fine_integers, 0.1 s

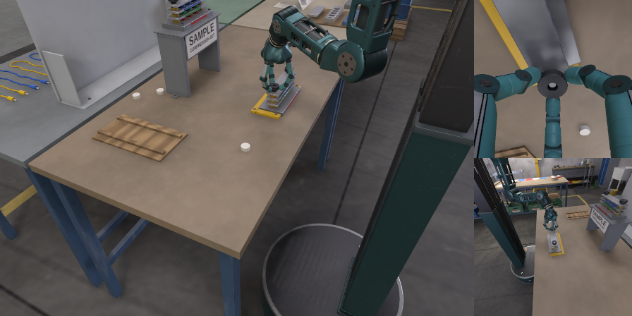R 350 -188 902, 0 0 -100, -64 77 0, 32, tips 0 -25 152, 21 12 153, -22 12 152. Base. Camera -4 763 1442, 36 -67 -65, -89 -45 -2
34960,-18830,90221,10617,-29564,34,3232,0,-2454,15234,2077,1199,15251,-2152,1243,15190,0,0,0

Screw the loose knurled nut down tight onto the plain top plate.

34965,-18830,90161,3468,-31230,15,1739,0,-1666,14882,1028,599,14746,-1150,641,14788,-7,0,1
